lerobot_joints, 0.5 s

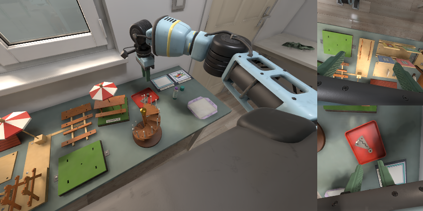R joints 118 21 -90 57 -90 91 -57, 653 -185 155, 0 0 -100, 100 5 0, 34. L joints 40 113 5 130 119 -89 38, 324 389 291, 0 0 -100, 0 100 0, 110. Torso joints 403. Base. Head -26 51. Camera 183 -33 522, 56 -27 -78, -43 -90 0
{"right_j1.pos": 117.5, "right_j2.pos": 20.8, "right_j3.pos": -89.5, "right_j4.pos": 56.8, "right_j5.pos": -89.9, "right_j6.pos": 90.6, "right_j7.pos": -56.9, "right_grip.pos": 31, "left_j1.pos": 39.7, "left_j2.pos": 113.2, "left_j3.pos": 4.7, "left_j4.pos": 129.9, "left_j5.pos": 118.7, "left_j6.pos": -88.5, "left_j7.pos": 38.0, "left_grip.pos": 100, "t1.pos": 403.1, "forward.pos": 0.0, "left.pos": 0.0, "turn_left.pos": 0.0, "pan.pos": -25.6, "tilt.pos": 51.4}

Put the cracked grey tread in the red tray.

{"done": true}
